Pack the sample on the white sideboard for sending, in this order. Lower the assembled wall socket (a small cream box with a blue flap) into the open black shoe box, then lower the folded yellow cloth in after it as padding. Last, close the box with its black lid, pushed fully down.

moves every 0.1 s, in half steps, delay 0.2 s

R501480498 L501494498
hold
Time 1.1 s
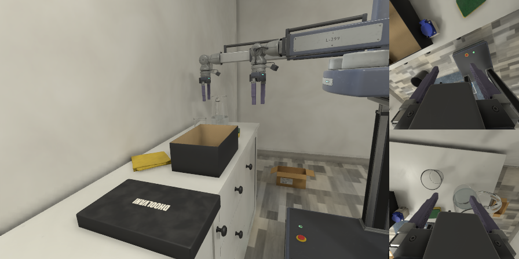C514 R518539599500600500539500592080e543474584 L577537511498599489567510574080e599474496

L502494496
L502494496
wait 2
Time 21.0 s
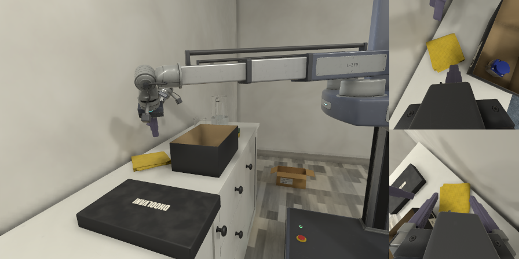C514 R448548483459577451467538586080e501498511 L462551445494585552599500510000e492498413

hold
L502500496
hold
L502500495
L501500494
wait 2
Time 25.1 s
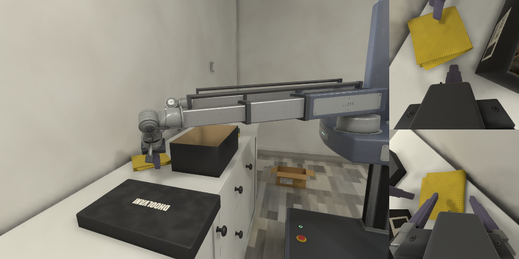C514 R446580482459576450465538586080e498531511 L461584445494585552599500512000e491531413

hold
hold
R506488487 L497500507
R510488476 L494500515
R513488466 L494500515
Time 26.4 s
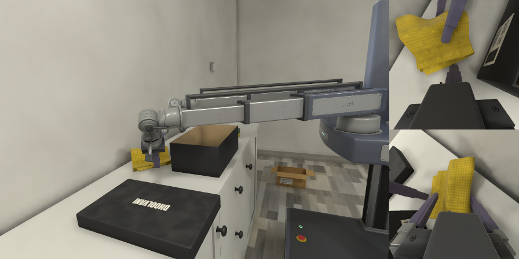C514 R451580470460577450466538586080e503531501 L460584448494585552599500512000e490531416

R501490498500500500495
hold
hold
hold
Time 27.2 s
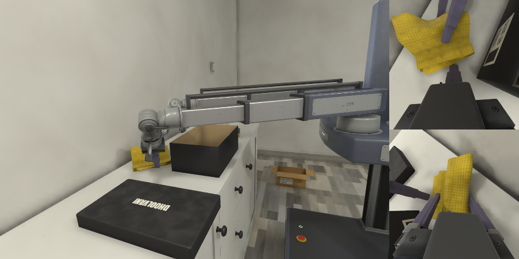C514 R451580470460576450466538586070e503531501 L460584448494585552599500512000e490531416

R499492497502500501495
hold
hold
hold
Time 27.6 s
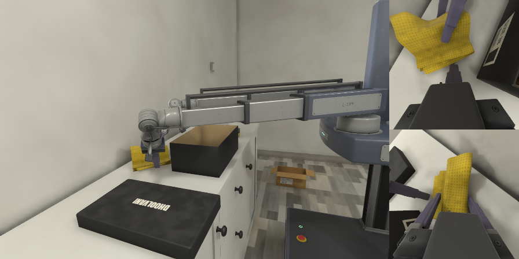C514 R451580470460576450465538586066e503531501 L460584448494585552599500512000e490531416

hold
R501490498
R501486498e487494525 L501494498e487494525
R501474498e485484524 L501482498e487484525
R499460497e485468524 L501468498e487468525
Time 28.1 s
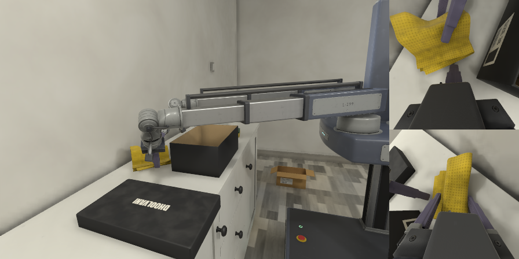C514 R451580470460576450465538586066e503531501 L460584448494585552599500512000e490531416

R501446498e486458527 L501454498e486458522
R501436498e487452529 L501444498e487452520
R502426496e491450531 L501434498e487450516
R501426498e491450531 L502436496e486450518
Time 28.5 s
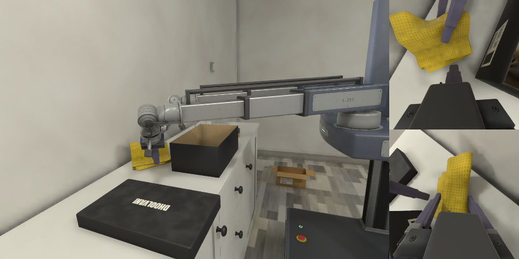C514 R451574470459577450465538586066e503523500 L460578448494585552599500512000e490523416

R501430498e487450529 L500440496e486450522
R501432498503500497505e485450529 L501442498e485450524
R500434496503500497505e484450526 L501442498e484450526
R500432496e485450529 L501440498e487450525
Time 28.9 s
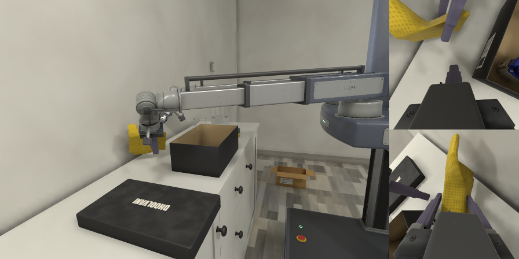C514 R451563470458575449465538585062e504513501 L460567448493584554599500512000e490513415

R502434496e486450527 L501440498e485450524
R501432498e487450529 L501440498e485450524
R501432498e485450529 L502440496e485450524
R501434498e485450529 L500442496e484450526
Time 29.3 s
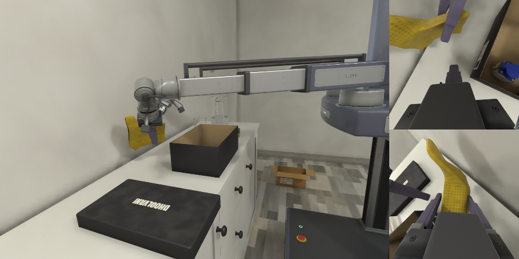C514 R451553470459575449465539585062e504503501 L460557448493584554599500512000e490503415

R501434498e485450529 L500442496e484450526
R502434496e485450529 L501442498e484450528
R502436496e484450528 L501444498e485450530
R502444496e481450524 L501452498e485450535
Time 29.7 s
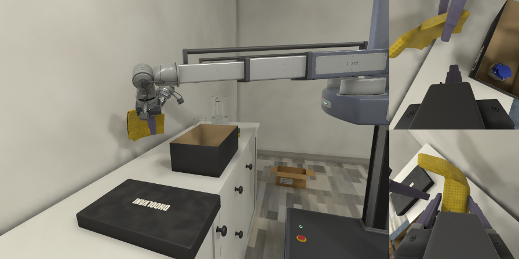C514 R451543470459575449465539585062e504493501 L460547448493584554599500512000e490493415

R501458498e480462526 L501466498e483462534
R499474497e479480528 L501482498e484480532
hold
hold
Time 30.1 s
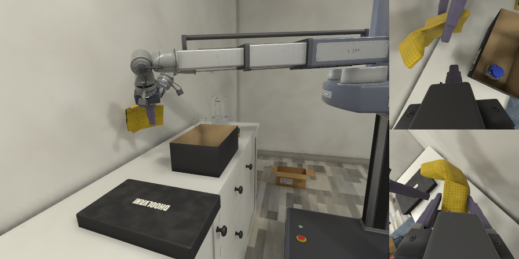C514 R451535470459577450465538586062e503486500 L460539448494585552599500512000e490486415

hold
hold
R521488496496510498500 L497496497502484501500
R544486493493522497500 L493494497504466502500
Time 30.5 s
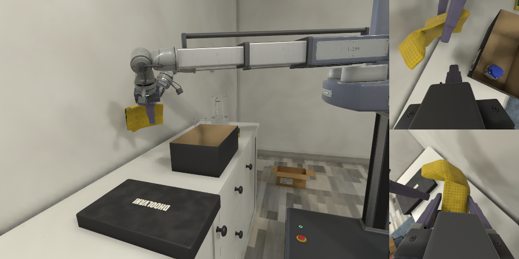C514 R451535470459577450465538586062e503486500 L460539448494585552599500512000e490486415

R572482490491534496500 L488492493505446502500
R585480491489540495500 L487490485505434502500
R593480492486542496500 L485490474505426502500
R593482492486540496500 L487492464505426504500
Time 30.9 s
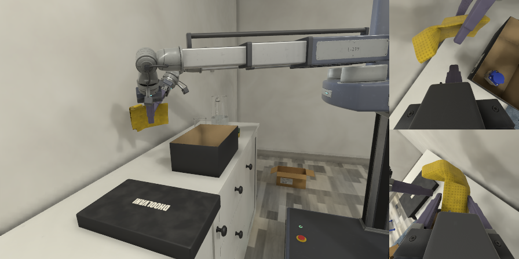C514 R460534469453575453480543588062e519486497 L458538447480584551593500536000e499486416

R596484494488540497500 L491492450504426506500
R601484494487540499500 L499492438503426508500
R609482495489538500500 L509490423498426510500
R615482498488536502500 L519490410495426511500
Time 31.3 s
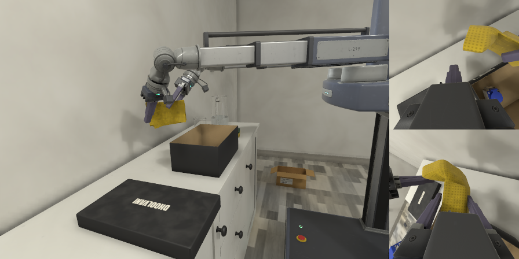C514 R476532468444573460502550587062e537486494 L456537442458582539570501572000e508486417

R621482498490536502500 L535490400488428512500
R619484497492532503500 L547490396484436511500
R599486497496526505500 L551492409483450508500
R573490497497518503500 L544496430488462503500
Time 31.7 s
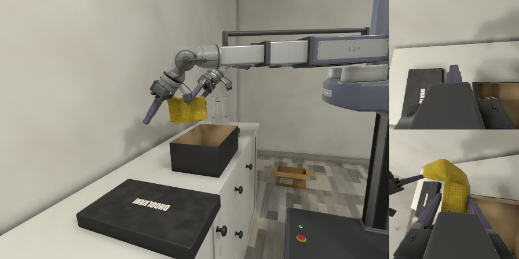C514 R497530468435569469522557579062e564486490 L459535426440579511527507596000e523486419

R541494496 L527500457491478500500
R517498496500504500500
R502498496
hold
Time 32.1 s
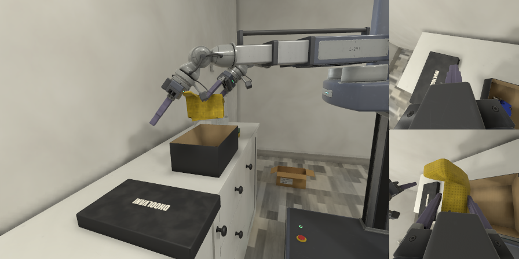C514 R513528469429567476531559574062e582486487 L467533412437576488500516599000e533486421

hold
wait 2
R502498495
hold
hold
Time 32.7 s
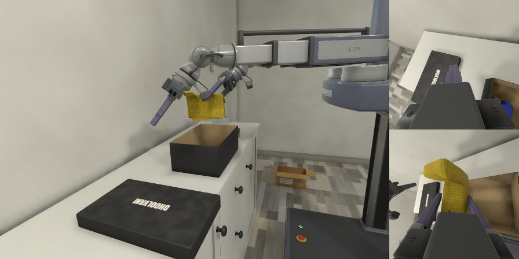C514 R513528468429567477532559574062e583486487 L467533412437577487500517599000e533486421

hold
R502500496 L502504496
R502508496e488510527 L500512496e486510527
R502522496e488524527 L500526496e486524527
R502536496e488538527 L499542497e486538527
R502550496e484546526 L501554498e484546526
R502560496e481550524 L501564498e480550526
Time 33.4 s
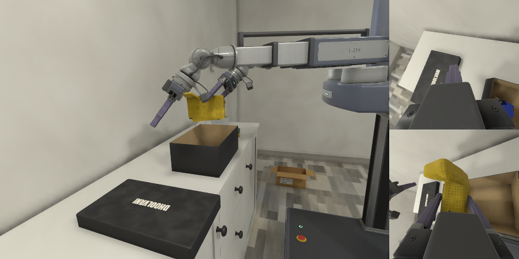C514 R513530468429567477532559574062e583488487 L467535412437576487500517599000e533488421

R502560496e481550524 L502564496e481550524
R502558496e483550525 L502562496e483550525
R501554498e486550527 L502558496e487550525
R501554498e487550525 L502558496e486550527
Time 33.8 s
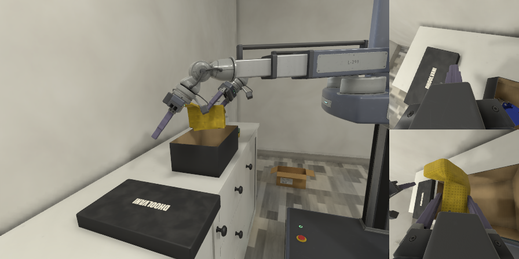C514 R513542468430568477533558575062e582500487 L467547412438578487500517599000e532500421

R502554496e485550524 L501560498e484550526
R502556496e485550524 L501562498e484550526
R502554496e487550525 L501560498e485550524
R502554496e487550525 L502558496e487550525
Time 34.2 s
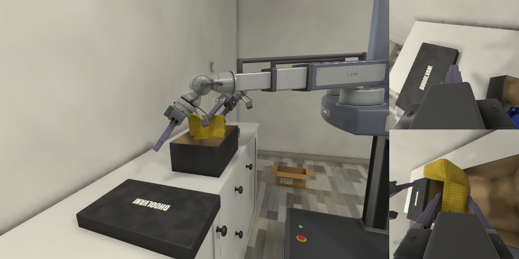C514 R513550468431568477533558575062e582507487 L467556412438578487500517599000e532507421

R502552496e488550523 L502558496e487550525
R502550496e490550524 L500556496e490550524
R499542497e493550525 L499548497e493550525
R501530498e493538525 L501534498e493538525
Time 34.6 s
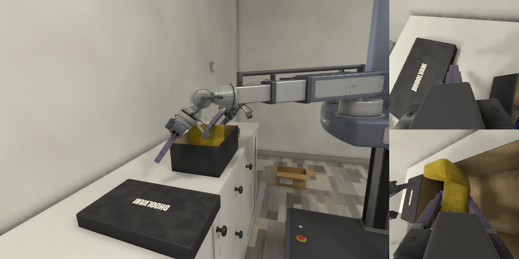C514 R513560468431568477533558575062e582517487 L467566412438578487500517599000e532517421

L501518498
R502500496 L502504496
hold
hold
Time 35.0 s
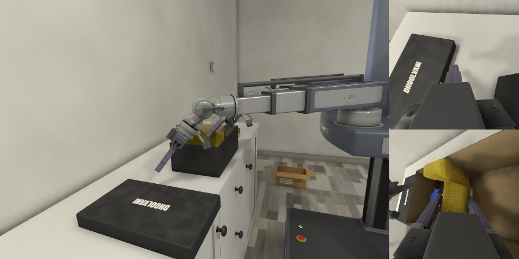C514 R513567468429567477532559574062e583525487 L467572412437576487500517599000e533525421

hold
R506500507503500499500
R511504516505500498500
R514510528511500496500
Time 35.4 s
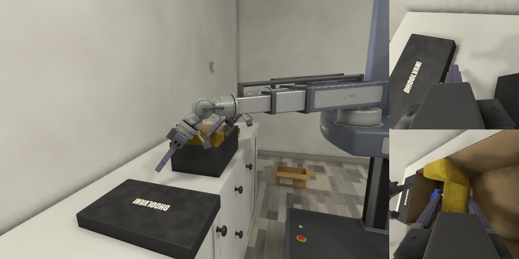C514 R513567468430567477532559574062e582524487 L467572412437577487500517599000e533524421

R514516532517500492500
R515522531524500491500
R512526527530502487500
R507528518532502486500
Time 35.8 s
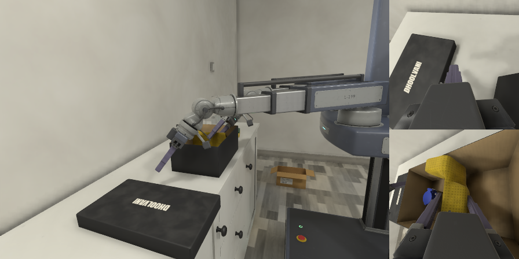C514 R516569474432571482533552579063e583524489 L467572412437577487500517599000e533524421

R504522511532500486500
R500516500524500489505
R499510497518500493515
R501504498511500496500
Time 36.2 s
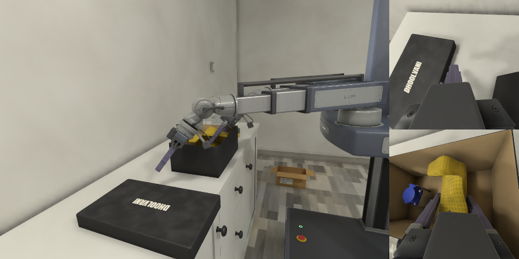C514 R518574478438579499537531587064e581524485 L467572412437577487500517599000e533524421

hold
R502498496
hold
hold
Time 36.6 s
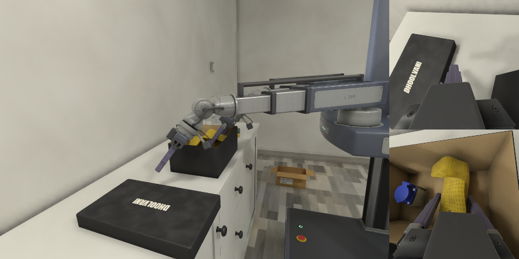C514 R517575478441580504538524589076e579524482 L467572412437577487500517599000e533524421

hold
hold
R501494498 L501498498
R501484498e490486524 L501488498e490486524
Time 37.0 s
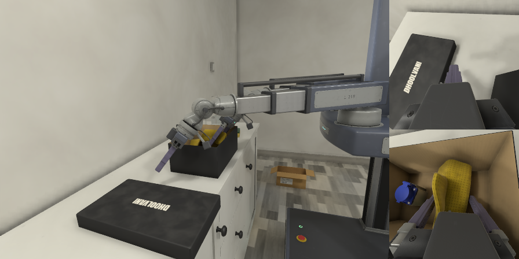C514 R517575478441580503538524589080e579524481 L467572412437577487500517599000e533524421

R501468498e490470524 L501472498e490470524
R502450496e491458525 L502454496e491458525
R502438496e496450524 L502442496e496450524
R502434496e496450524 L502440496e496450524
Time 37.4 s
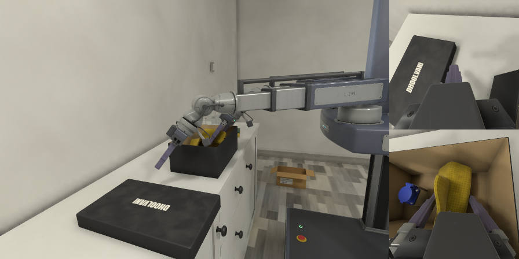C514 R517571478441580503538524589079e579522482 L467568412437576487500517599000e533522421

R501438498e493450525 L499442497e491450525
R501440498e491450525 L499444497e491450525
R501442498e489450526 L502446496e490450524
R502440496e489450526 L502444496e491450525
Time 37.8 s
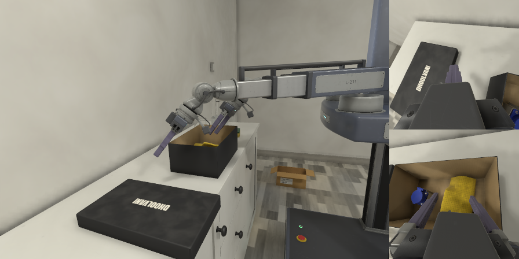C514 R517561478439579503538525589079e580512481 L467558412436575486499517599000e534512421

R502446496e487450525 L502452496e487450525
R500460496e481456524 L499464497e481456524
R499478497
hold
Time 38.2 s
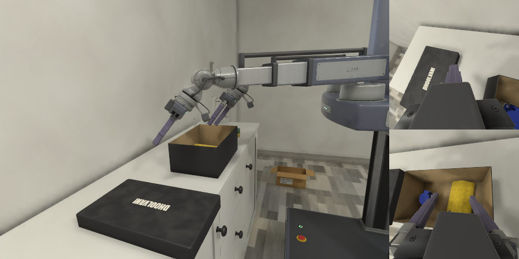C514 R517550478440580503538525589079e580500481 L467547412437576487500517599000e533500421

L502504496
R502498496
hold
hold
R502492496 L502498496
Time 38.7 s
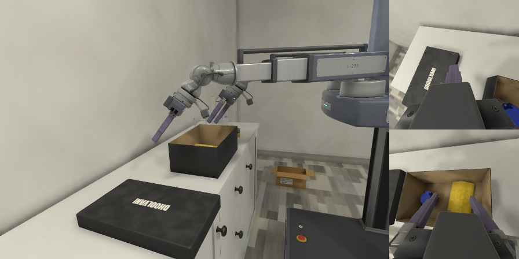C514 R517549478440580503538525589079e580499481 L467546412437576487500517599000e533499421

R502482496e488484527 L502486496e487484525
R502470496e488472527 L502474496e487472525
R501466498e488468527 L501470498e488468527
R501476498e488478527 L501480498e486478527
hold
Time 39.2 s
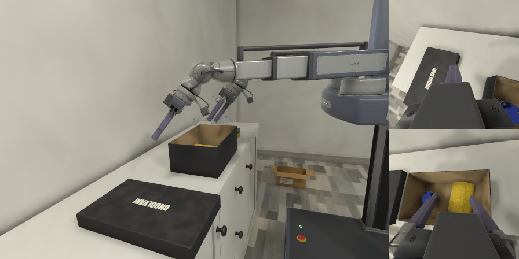C514 R517547478440580503538525589079e580496481 L467544412437576487500517599000e533496421

hold
R489500504503494499460 L507506499491512496540
R477500514507488499460 L515510505478528490540
R464500523512480497460 L525514509466544483540
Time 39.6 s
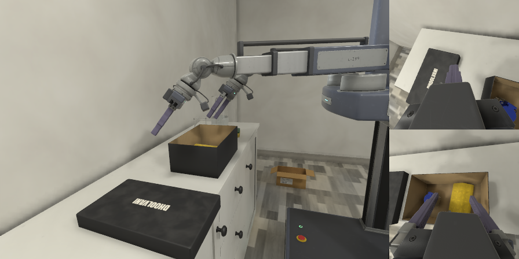C514 R517544479441580503538524589079e580494481 L467541412437577487500517599000e533494421

R457500529514476497500 L527518512461552479540
R451500531515474496500 L532520512458558477540
R451500533515474496500 L531518514459560478540
R451500533517472496500 L533518514459562478540
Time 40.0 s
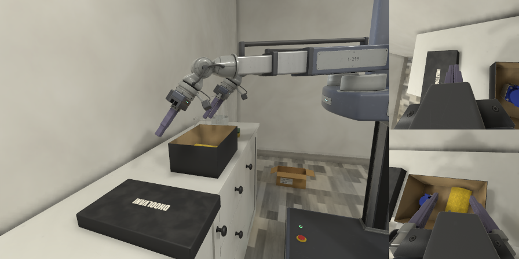C514 R511545483441581502528518594079e573494485 L471543414441580487526534590005e534494422

R451500533516472498460 L533518514462564477537
R451498531514472497460 L533518514462564477500
R451498531514472497463 L534516513464566478500
R451498531516470498500 L535516515467566477500
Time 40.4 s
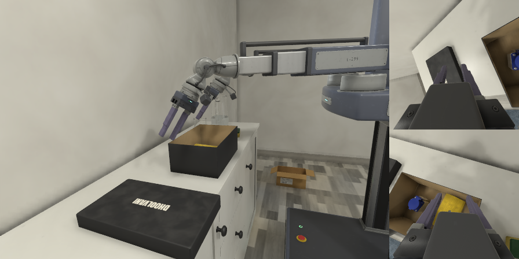C514 R500546490443582499508507599053e561494494 L478547417449585487567549555045e537494426

R451498531516470498500 L535514515468566477500
R451498531516470498500 L534514517468566477500
R451496531514472497500 L534514517470568478500
R456496527513474499500 L530512515476562481500
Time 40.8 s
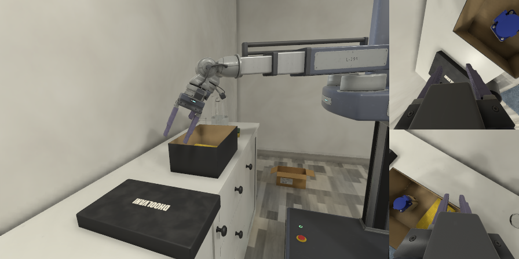C514 R492547496445583497491498600021e553494499 L484549420456589488588546516060e538494427

R461496524512476498500 L527510512479556482500
R470494518509480500500 L522508510484542487500
R481494514507486499500 L515506505489530491500
R491492505 L508504501495516496500
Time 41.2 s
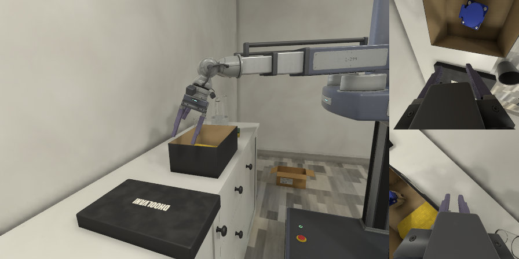C514 R483547502447584494473489596020e543494505 L490551424463592489590533470060e539494430

hold
hold
hold
L501502498500500500500
